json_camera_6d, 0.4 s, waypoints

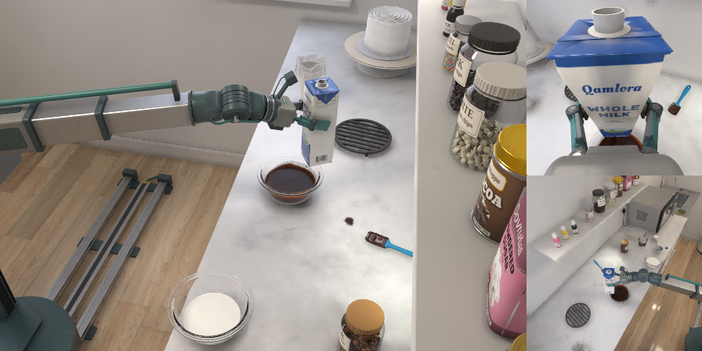R 141 -147 1328, 91 9 41, 27 63 -72, 66. Camera 986, 0 -76 -65
{"arm": {"position": [0.141, -0.147, 1.328], "rotation": [0.326, -0.769, -0.550, 0.271, 0.634, -0.725], "gripper": 0.066}}

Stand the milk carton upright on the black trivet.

{"arm": {"position": [0.241, -0.236, 1.431], "rotation": [0.325, -0.770, -0.549, 0.272, 0.632, -0.726], "gripper": 0.059}}
